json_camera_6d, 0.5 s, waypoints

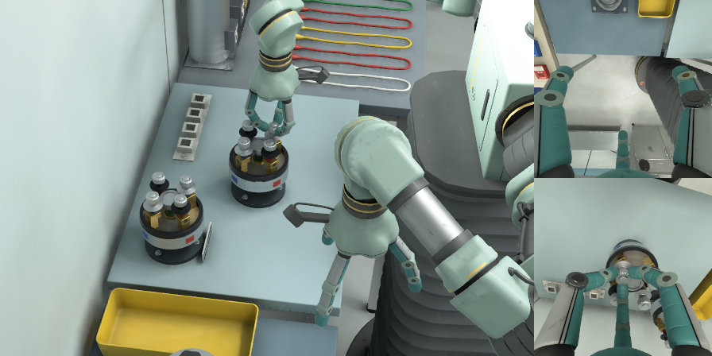R 13 -104 1693, -1 71 70, -43 63 -65, 18, tips 0 -17 146, 15 8 146, -15 8 146. L 122 138 1201, -1 72 70, -40 -64 65, 142, tips 0 82 147, 71 -41 147, -71 -41 147. Base. Camera 1266, 2 -71 -70
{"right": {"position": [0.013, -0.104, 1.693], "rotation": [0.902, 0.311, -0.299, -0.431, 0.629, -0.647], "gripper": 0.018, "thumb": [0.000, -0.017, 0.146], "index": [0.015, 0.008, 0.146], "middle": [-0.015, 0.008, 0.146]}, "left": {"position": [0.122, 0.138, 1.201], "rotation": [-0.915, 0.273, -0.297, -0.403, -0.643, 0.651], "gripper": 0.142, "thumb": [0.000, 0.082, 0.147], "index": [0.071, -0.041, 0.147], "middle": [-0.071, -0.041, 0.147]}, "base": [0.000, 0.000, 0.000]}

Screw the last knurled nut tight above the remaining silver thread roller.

{"right": {"position": [0.014, -0.104, 1.693], "rotation": [0.983, -0.117, 0.138, 0.181, 0.693, -0.698], "gripper": 0.024, "thumb": [0.000, -0.021, 0.146], "index": [0.018, 0.010, 0.146], "middle": [-0.017, 0.009, 0.146]}, "left": {"position": [0.122, 0.139, 1.201], "rotation": [-0.915, 0.273, -0.297, -0.403, -0.643, 0.651], "gripper": 0.142, "thumb": [0.000, 0.082, 0.147], "index": [0.071, -0.041, 0.147], "middle": [-0.071, -0.041, 0.147]}, "base": [0.000, 0.000, 0.000]}
